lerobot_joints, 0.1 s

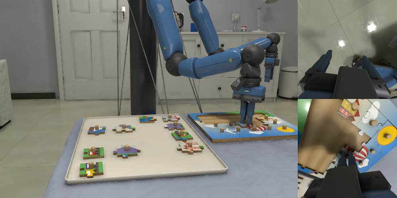R joints 13 15 91 0 -106 -97, 516 -315 32, 0 0 -100, 100 -10 0, 11. L joints 28 17 96 0 -113 -28, 473 428 72, 0 0 -100, 0 -100 0, 94. Torso joints 327. Base. Camera 698 -1242 322, -52 82 -24, 85 53 0
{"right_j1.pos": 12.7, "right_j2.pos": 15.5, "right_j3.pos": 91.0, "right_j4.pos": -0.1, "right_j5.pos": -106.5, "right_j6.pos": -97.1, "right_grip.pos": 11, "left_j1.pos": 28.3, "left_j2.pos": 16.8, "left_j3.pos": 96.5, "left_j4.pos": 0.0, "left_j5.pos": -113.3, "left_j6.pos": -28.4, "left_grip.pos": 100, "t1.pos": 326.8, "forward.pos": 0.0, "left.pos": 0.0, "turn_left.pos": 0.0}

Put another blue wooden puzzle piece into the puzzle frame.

{"right_j1.pos": 12.7, "right_j2.pos": 15.4, "right_j3.pos": 90.6, "right_j4.pos": -0.1, "right_j5.pos": -106.1, "right_j6.pos": -97.1, "right_grip.pos": 0, "left_j1.pos": 28.3, "left_j2.pos": 16.8, "left_j3.pos": 96.5, "left_j4.pos": 0.0, "left_j5.pos": -113.3, "left_j6.pos": -28.4, "left_grip.pos": 100, "t1.pos": 326.8, "forward.pos": -0.1, "left.pos": 0.0, "turn_left.pos": 0.0}
